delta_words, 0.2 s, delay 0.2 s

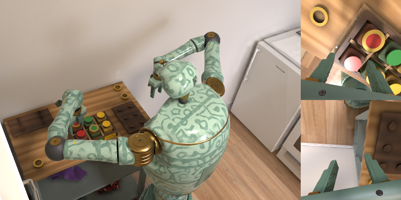R 156 1246 1285, -1 100 0, -67 -1 -75, 53. L -241 1257 1013, 1 100 0, 59 0 81, 62. Base. Camera 2238, 7 71 70, 100 -10 0

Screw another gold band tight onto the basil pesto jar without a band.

R right 0 L left 42 down 12 near 18 ccw 51 open 1 B500500500
